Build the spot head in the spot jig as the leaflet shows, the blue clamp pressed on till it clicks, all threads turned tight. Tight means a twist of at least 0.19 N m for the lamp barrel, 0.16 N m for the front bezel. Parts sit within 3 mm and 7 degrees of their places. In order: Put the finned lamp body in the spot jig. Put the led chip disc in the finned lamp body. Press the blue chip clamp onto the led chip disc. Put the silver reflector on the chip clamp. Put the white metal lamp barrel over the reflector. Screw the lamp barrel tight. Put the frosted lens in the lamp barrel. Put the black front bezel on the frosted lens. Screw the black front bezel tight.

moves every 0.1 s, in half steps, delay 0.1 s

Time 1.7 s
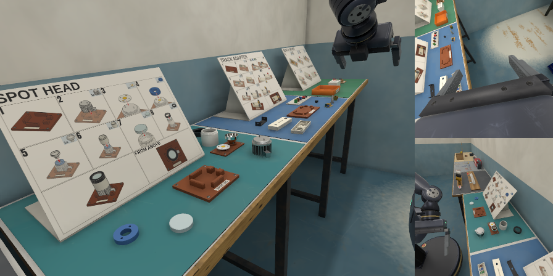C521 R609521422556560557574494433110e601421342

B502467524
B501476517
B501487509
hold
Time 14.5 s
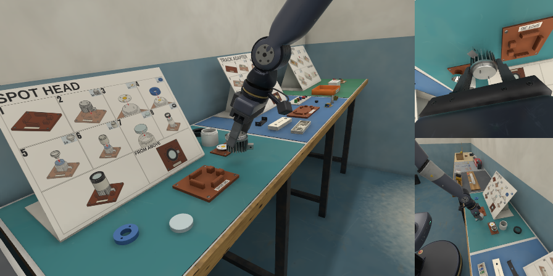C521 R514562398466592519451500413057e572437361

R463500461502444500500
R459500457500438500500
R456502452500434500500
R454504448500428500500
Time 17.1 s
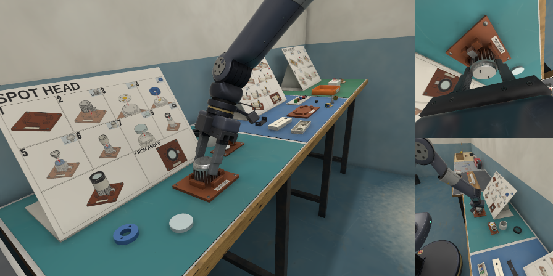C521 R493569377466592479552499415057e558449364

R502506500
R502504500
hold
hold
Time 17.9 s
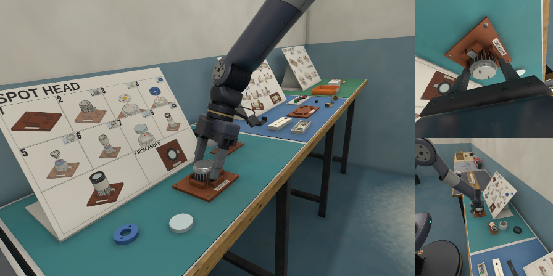C521 R493571377467592479552499415068e557450365

R504496500
R506490502
R510482505
R515470513
R518460525500502500500
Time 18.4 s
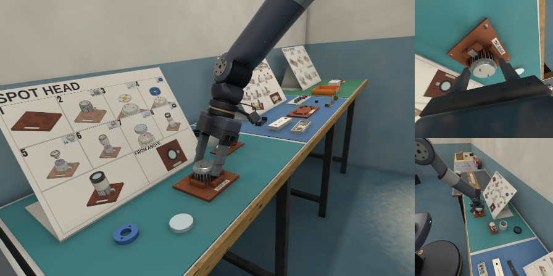C521 R495568378467592479552499415068e560448364

R523460546498506498500
R527468564496510496500
R526484584499514492500
R527502598503516484500
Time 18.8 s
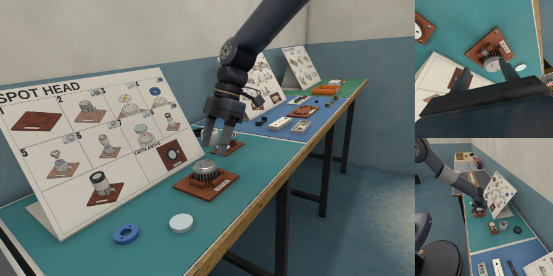C521 R499561389467592479547497412068e564445367

R526518606510518475500
R526526606514518469500
R525528594519516467500
R524526580519514467500
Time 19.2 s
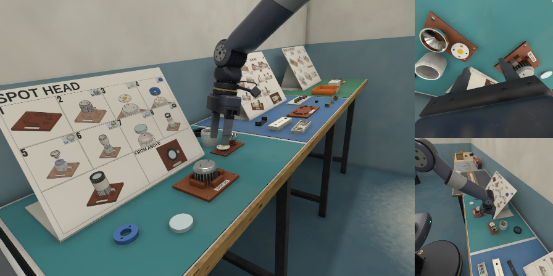C521 R505566414487599492534496406068e562454377

R518520558516510475500
R511514537511506485500
hold
R502500502502500498500
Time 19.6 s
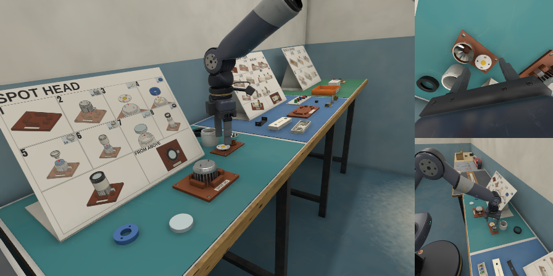C521 R507570423499600500529500404068e559460380

R502498500
hold
R502500500500500500487
R500506498
R500512498
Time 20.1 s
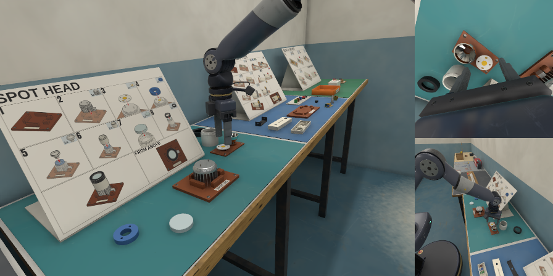C521 R507570423500600500529500404066e559460380

R500520498500500498500
R500524498
R500520498
R502510498
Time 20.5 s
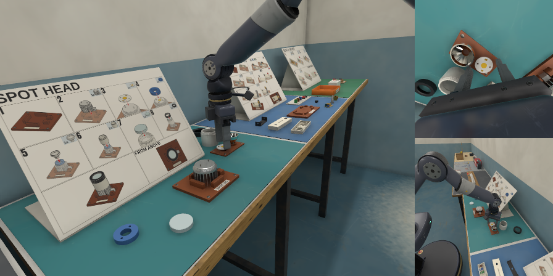C521 R507575423501600500529500404055e557463381

hold
R502500500
hold
hold
R502498500498502500460
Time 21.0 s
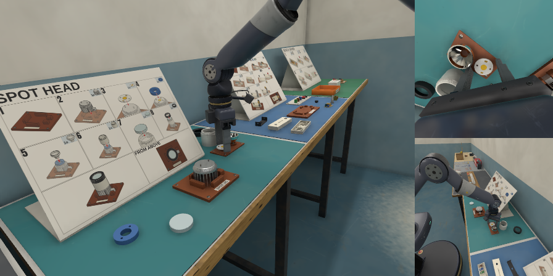C521 R507576423501600500529500404055e557464381

R502498500498502500460
R500498500500500500460
R500498498500500500460
R502498498500500502490
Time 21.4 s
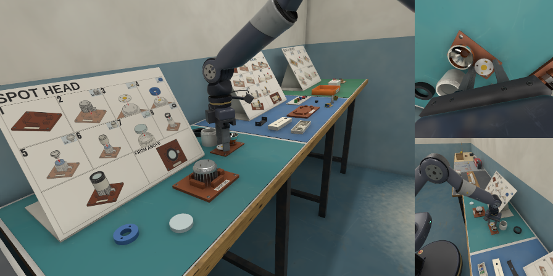C521 R507576423501600499528499404041e557464381

R502498500500500502490
R502498500500500500490
hold
R502496500
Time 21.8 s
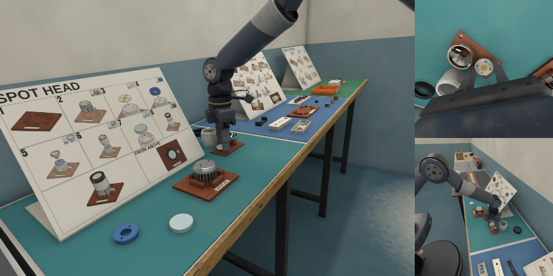C521 R507576423501600499528499404041e557464381

R500488498
R499478492502502500500
R496464478500506500500
R493452463500512500500
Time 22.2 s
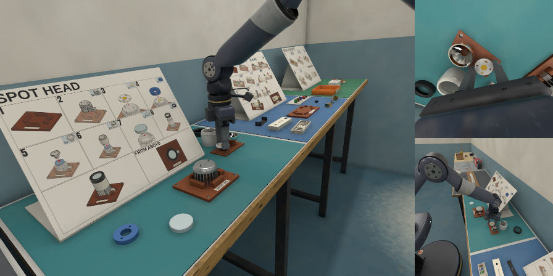C521 R506573422501600500527500404041e557462380

R486448445500516500500
R480454426500516500500
R477464414500518500500
R475476406500520500500
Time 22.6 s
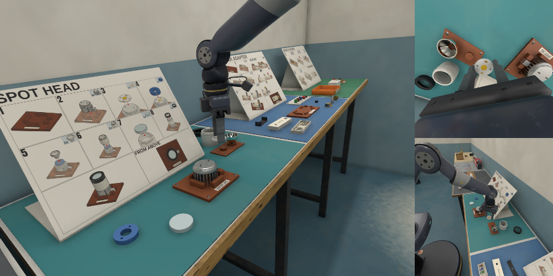C521 R503564411501600500517500401041e558454372

R473488402500520502500
R473498404500518502500
R477502414500516500500
R480506426498514500500
